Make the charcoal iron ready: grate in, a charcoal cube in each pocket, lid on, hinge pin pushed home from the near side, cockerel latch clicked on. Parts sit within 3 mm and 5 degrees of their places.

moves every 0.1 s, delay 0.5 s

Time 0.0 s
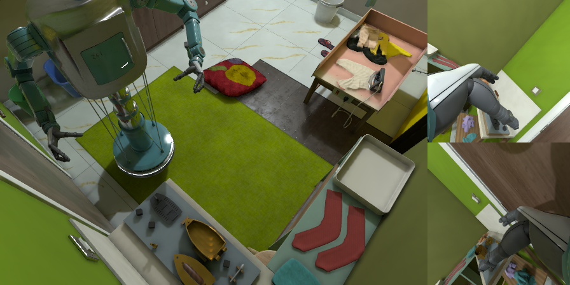C560 R361746386597506477477495403096t515488623i521606624m504606625e284725478 L477725453439501421422513561096t515512623i521394624m504394625e472715574

hold
B501501499
B503505495
B506509490
B509514486
B513519482
B516523477
B518527472
B521531468
B524534464
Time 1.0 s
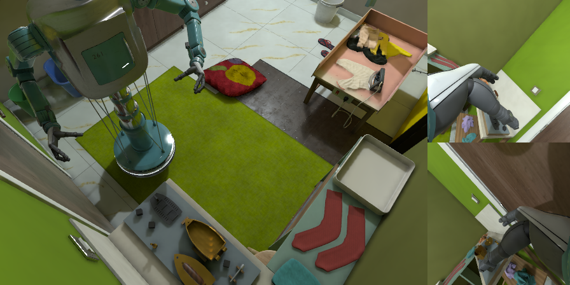C560 R362746386597506476476495403096t515488623i521606624m504606625e286725480 L478724452438501422423513562096t515512623i521394624m504394625e475715573

B527538460
B530541457
B532544453
B534547450
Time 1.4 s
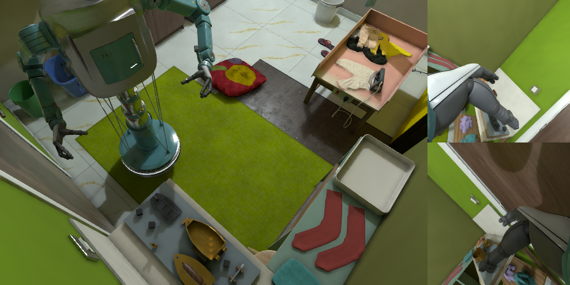C560 R366746389595506468468495405096t515488623i521606624m504606625e301725490 L488725445431501427428513568096t515512623i521394624m504394625e498715564

B536550448
B537552446
B539554443
B541556441
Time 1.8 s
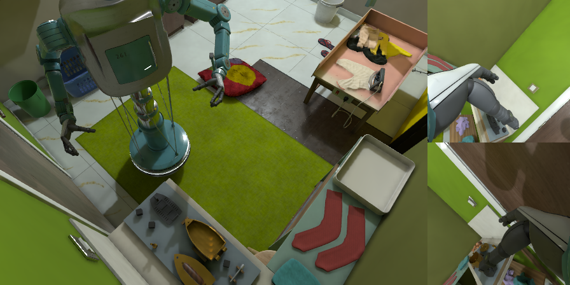C560 R372746392591506458458495409096t515488623i521606624m504606625e316725498 L499724435424501435436513575096t515512623i521394624m504394625e519715554

B542557440
B542558439
B543558438
B543558437
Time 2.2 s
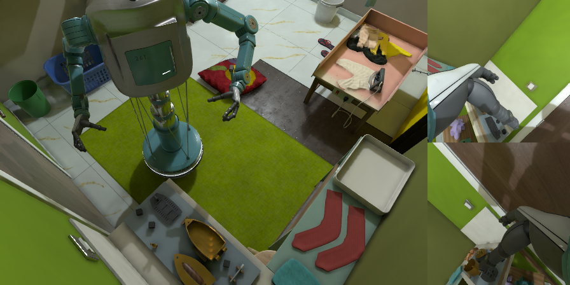C560 R382746396583506444444495417096t515488623i521606624m504606625e343725509 L514725417415501448449513585096t515512623i521394624m504394625e552715532

B543559437
B543559438
B543558439
B542557440
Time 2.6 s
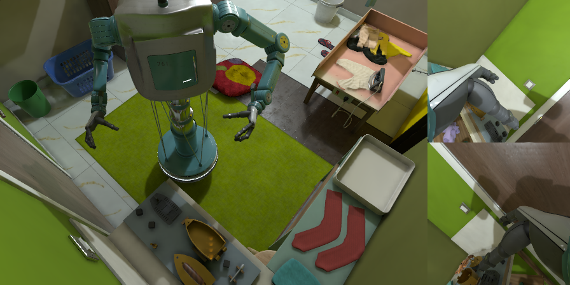C560 R394746398571506430430495429096t515488623i521606624m504606625e376725517 L528725395406501465465513593096t515512623i521394624m504394625e586715500

B541556441
B540554443
B538552445
B536550447
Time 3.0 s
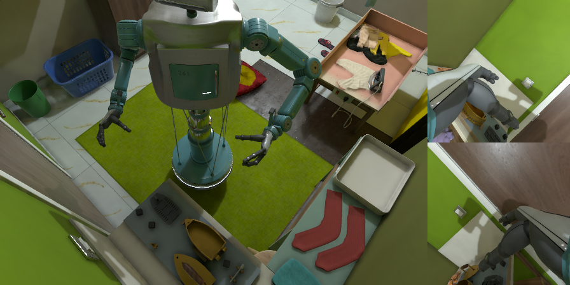C560 R407746398554506416416495446096t515488623i521606624m504606625e420725517 L537725366401501486486513598096t515512623i521394624m504394625e620715451

B534547450
B532545453
B530542456
B527538460
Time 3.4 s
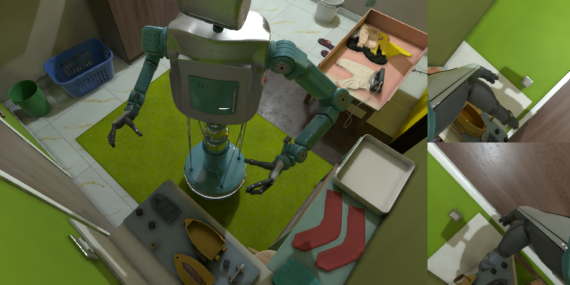C560 R417746395540506409409495459096t515488623i521606624m504606625e444725512 L540725343400501501502513599096t515512623i521394624m504394625e633715420

B524535464
B521531467
B519527471
B516523476
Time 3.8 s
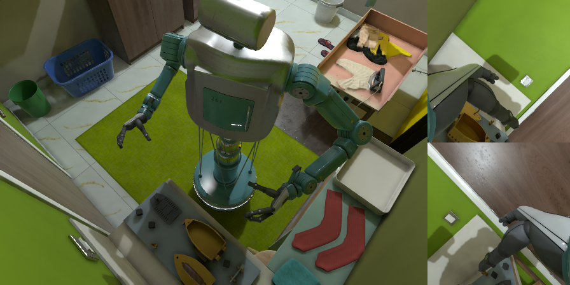C560 R426746391526506404404495474096t515488623i521606624m504606625e471725503 L540725321401501517517513598096t515512623i521394624m504394625e644715382

B513519481
B510515485
B507510490
B503505494
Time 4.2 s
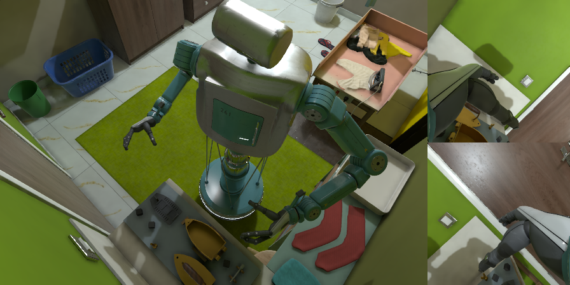C560 R432746388514506401401495485096t515488623i521606624m504606625e490725493 L537725305404501528528513595096t515512623i521394624m504394625e647715354

hold
hold
hold
hold
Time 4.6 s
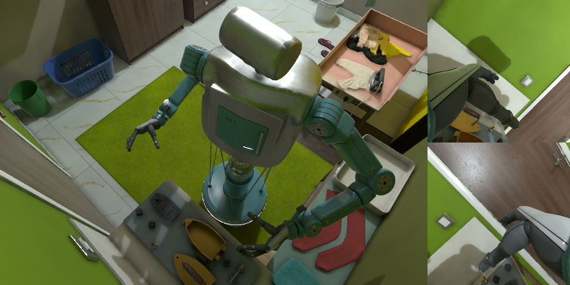C560 R435746385508506401400495492096t515488623i521606624m504606625e499725487 L535725296406501534534513593096t515512623i521394624m504394625e648715338

hold
R500504500e498502501 L500504500e500502498
R500510500e496507502 L500511500e501506496
R500518500e494513503 L500518500e501512495
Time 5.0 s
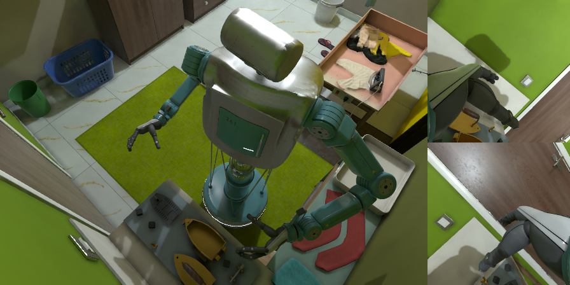C560 R436746386507506400400495493096t515488623i521606624m504606625e501725486 L534725295406501535535513593096t515512623i521394624m504394625e648715335

R500524500e494517502 L500524500e501517495
R500527500e494519501 L500527500e500519495
R500526500e495519500 L500526500e499519496
R500522500e496517500 L500522499e500518496
